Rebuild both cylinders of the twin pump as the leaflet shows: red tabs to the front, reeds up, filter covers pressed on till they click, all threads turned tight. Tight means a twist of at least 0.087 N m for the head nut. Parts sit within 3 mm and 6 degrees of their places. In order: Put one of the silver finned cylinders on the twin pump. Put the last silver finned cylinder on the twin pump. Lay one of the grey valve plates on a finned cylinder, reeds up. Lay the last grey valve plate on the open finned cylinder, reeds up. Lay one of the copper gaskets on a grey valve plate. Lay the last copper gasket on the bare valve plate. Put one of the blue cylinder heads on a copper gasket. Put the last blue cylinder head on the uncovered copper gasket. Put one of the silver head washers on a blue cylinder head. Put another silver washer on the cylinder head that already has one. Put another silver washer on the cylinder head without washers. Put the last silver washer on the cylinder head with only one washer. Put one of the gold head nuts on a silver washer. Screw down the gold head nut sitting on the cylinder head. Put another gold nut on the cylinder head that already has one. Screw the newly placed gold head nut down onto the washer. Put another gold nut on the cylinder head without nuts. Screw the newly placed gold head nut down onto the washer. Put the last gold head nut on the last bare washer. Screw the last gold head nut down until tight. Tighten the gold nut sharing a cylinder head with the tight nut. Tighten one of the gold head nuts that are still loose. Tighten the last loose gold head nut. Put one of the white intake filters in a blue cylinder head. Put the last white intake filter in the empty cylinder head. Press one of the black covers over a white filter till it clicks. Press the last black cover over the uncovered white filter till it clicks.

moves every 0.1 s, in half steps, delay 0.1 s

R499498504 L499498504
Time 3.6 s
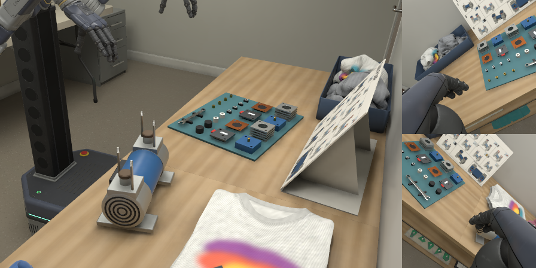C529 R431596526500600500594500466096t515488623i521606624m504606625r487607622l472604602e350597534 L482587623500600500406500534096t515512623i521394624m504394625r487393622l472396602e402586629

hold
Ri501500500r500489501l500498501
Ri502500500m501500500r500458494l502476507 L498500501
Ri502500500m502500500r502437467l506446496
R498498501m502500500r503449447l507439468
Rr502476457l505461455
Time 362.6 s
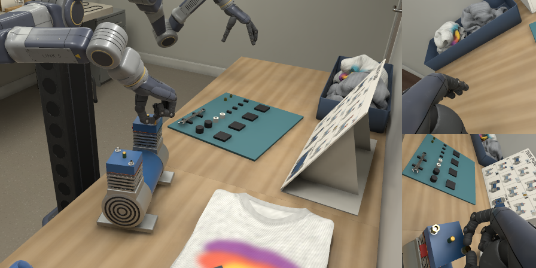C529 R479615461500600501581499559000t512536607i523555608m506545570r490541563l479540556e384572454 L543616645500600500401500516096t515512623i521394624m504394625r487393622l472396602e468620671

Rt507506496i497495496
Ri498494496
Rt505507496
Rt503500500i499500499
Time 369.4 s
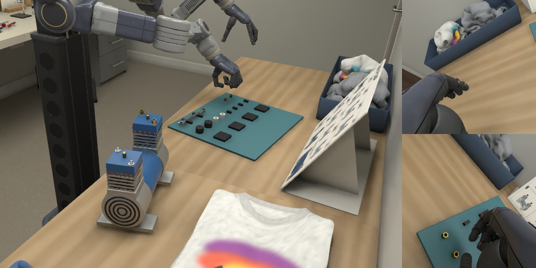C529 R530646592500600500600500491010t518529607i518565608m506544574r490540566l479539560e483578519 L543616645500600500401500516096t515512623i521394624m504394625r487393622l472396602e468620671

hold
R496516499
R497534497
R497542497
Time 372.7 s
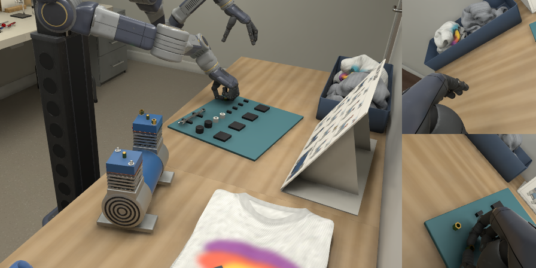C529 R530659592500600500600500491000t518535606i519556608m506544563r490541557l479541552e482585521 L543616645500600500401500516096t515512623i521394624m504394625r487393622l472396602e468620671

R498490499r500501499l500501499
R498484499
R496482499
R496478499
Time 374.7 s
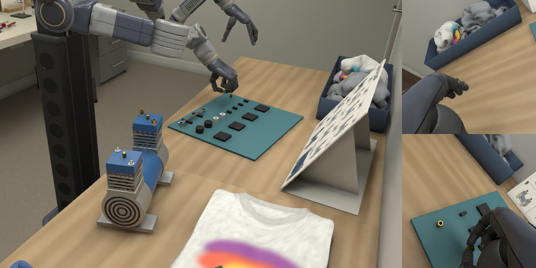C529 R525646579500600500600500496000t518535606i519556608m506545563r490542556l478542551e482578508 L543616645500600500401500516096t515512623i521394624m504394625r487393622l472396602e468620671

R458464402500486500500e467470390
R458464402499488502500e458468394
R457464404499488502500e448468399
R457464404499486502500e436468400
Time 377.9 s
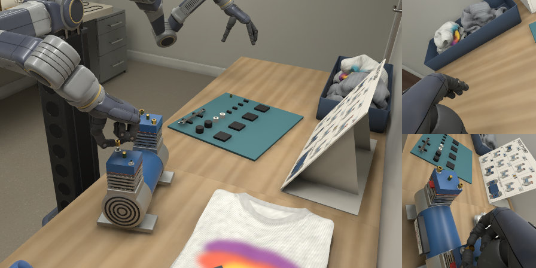C529 R463613430500600500581500559000t518535606i519556608m506545563r490542556l478542551e382570455 L543616645500600500401500516096t515512623i521394624m504394625r487393622l472396602e467619671

R498498501
hold
hold
R499498502
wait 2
R499504504
R499510504
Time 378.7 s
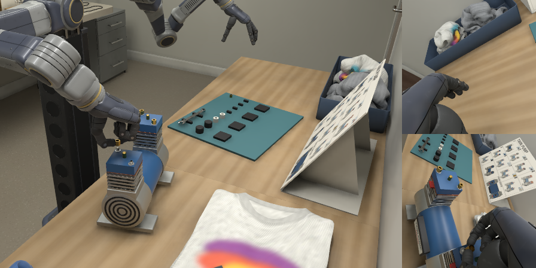C529 R463614430500600500581500559000t518535606i519556608m506545563r490542556l478542551e381570455 L543616645500600500401500516096t515512623i521394624m504394625r487393622l472396602e467619671

R499512504
R498508501
R498504501
hold
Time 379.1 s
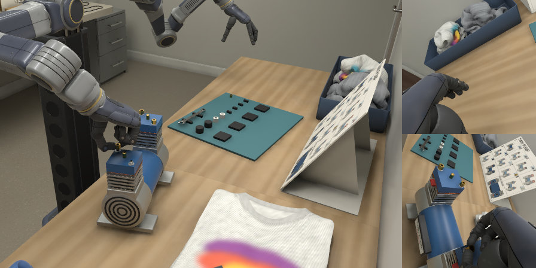C529 R463616430500600500581500559001t518535606i519556607m506545563r490542556l478542551e381572455 L543616645500600500401500516096t515512623i521394624m504394625r487393622l472396602e467619671

hold
R500498500
R501496498
hold
R498496499
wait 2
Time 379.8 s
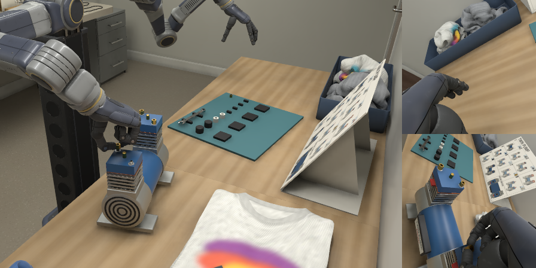C529 R463615430500600500581500559001t518535606i519557608m506545564r490542556l478542551e382571455 L543616645500600500401500516096t515512623i521394624m504394625r487393622l472396602e467619671

Ri501496498m500500501
Rt500500499i500502499m500500502r500500502l500500501
Rt500497500i500505500m500500503r500499502l500499502
Rt498497500i502504500r500499503
Rt495499500i506501500m500500502l501499502
Rt492501500i508498500m500500502r500500502
Rt492502500i507497500r500500502l501500502
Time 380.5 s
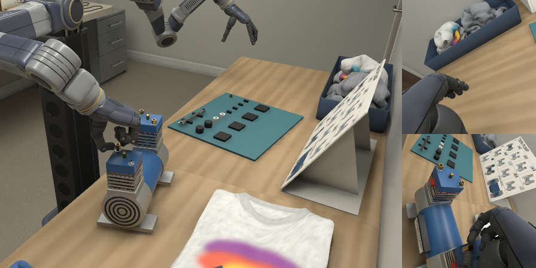C529 R463615430500600500581500559005t515533606i523560608m506545566r490541559l478541553e382571455 L543616645500600500401500516096t515512623i521394624m504394625r487393622l472396602e467619671

Rt496503500i503496500m500500502
Rt501505499i499494499
Rt504507499i495492498r500500501
Rt506506499
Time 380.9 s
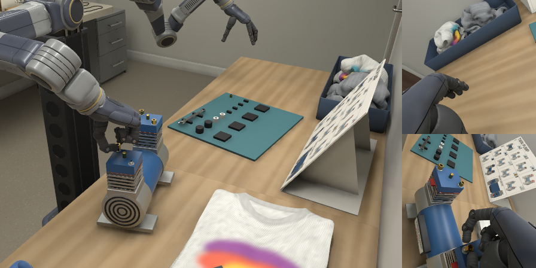C529 R463615430500600500581500559000t511537606i526553607m506545568r490541561l479541555e382571455 L543616645500600500401500516096t515512623i521394624m504394625r487393622l472396602e467619671

hold
Rt505505498m500500501l500500501
Rt505505497i497496497
Rt505505497
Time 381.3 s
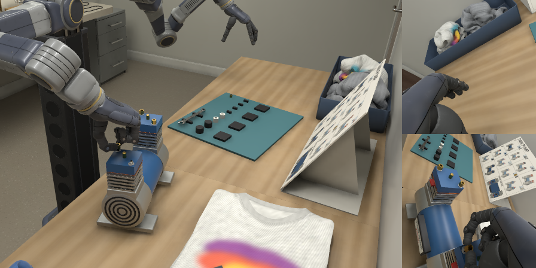C529 R463615430500600500581500559000t513536607i524554608m506545569r490541562l479541555e382571455 L543616645500600500401500516096t515512623i521394624m504394625r487393622l472396602e467619671

Rt506505497i497496497
Ri497495497r500500501
Rt505506497
hold
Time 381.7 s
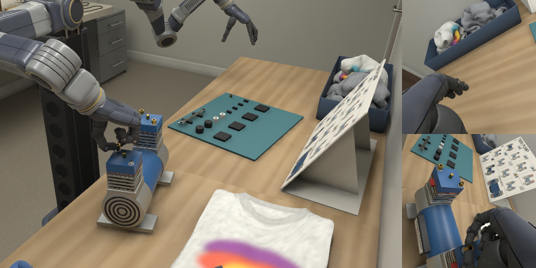C529 R463615430500600500581500559000t518535607i520556608m506545569r490541562l479541556e382571455 L543616645500600500401500516096t515512623i521394624m504394625r487393622l472396602e467619671

Rt502500499i499500499
Rt501499499i499503499
Rt501498499i499505499
Rt500498499i500504500
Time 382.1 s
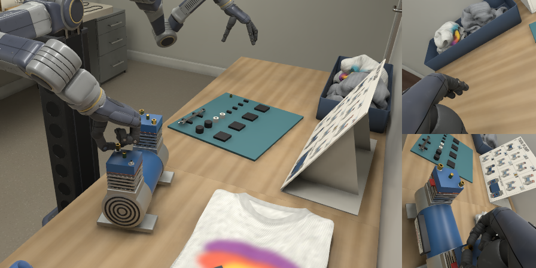C529 R463615430500600500581500559002t519534607i518558608m506545569r490541563l479541556e382571455 L543616645500600500401500516096t515512623i521394624m504394625r487393622l472396602e467619671

Rt496499500i504502500
Rt492500500i507499500
Rt490501500i508497500
Rt493502500i505496500
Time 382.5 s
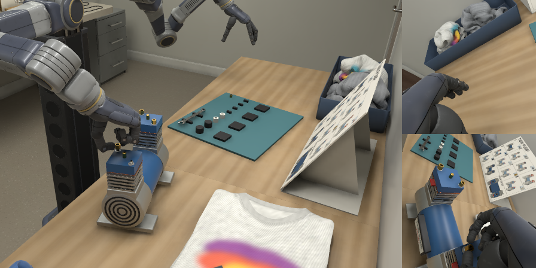C529 R463615430500600500581500559004t514533606i524560608m506545569r490541563l479541556e382571455 L543616645500600500401500516096t515512623i521394624m504394625r487393622l472396602e467619671

Rt499504500i501495499
Rt503507499i497493498
Rt506508498i496492497
Rt506505499i497495499
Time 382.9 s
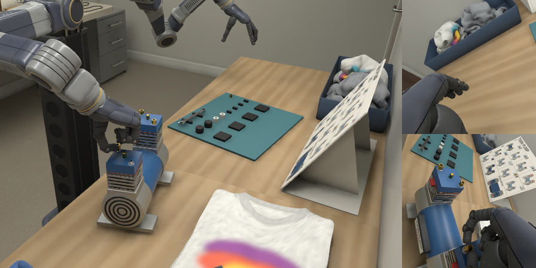C529 R463615430500600500581500559000t510537606i525554607m506545569r490541563l479541556e382571455 L543616645500600500401500516096t515512623i521394624m504394625r487393622l472396602e467619671

Rt505505498
R499500502t505505498i497496498
Rt505505497i496496497
Rt505505497
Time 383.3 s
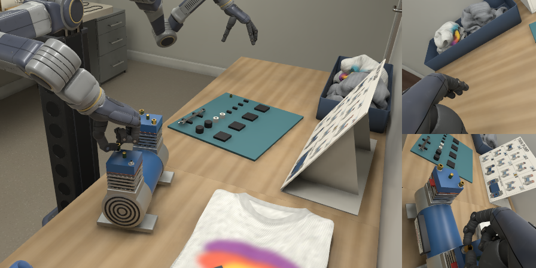C529 R463615430500600500581500559000t513536607i524554608m506545569r490541563l479541556e382571455 L543616645500600500401500516096t515512623i521394624m504394625r487393622l472396602e467619671

Rt506505497i497495497
Ri498495497
Rt505506497
hold
